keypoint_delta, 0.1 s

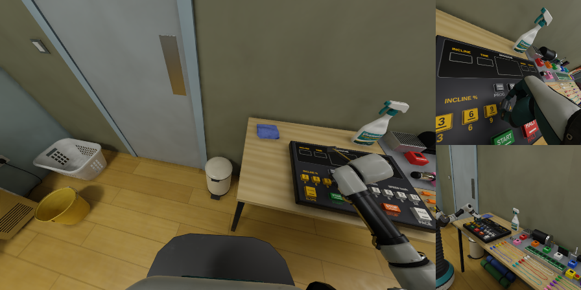R 504 558 310, 0 100 1, 78 0 62, 12, tips 16 27 124, 16 63 125, 7 45 63, -10 42 56, -22 41 51. Base. Camera 650, 0 75 67, 100 0 0

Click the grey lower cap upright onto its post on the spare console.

R556501506507499512494499487t501511497i500490497m500500500r500499501l500500500 B500500500
